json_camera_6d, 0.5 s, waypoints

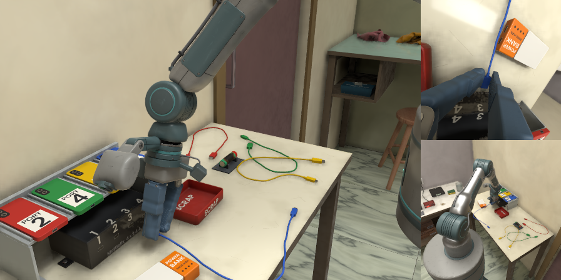R -110 174 784, -16 98 13, -48 4 -87, 14. Camera 526, -1 -91 -41
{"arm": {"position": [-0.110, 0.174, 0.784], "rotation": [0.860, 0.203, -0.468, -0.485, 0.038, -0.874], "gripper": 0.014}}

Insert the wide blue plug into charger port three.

{"arm": {"position": [-0.121, 0.175, 0.793], "rotation": [0.859, 0.208, -0.468, -0.485, 0.036, -0.874], "gripper": 0.008}}
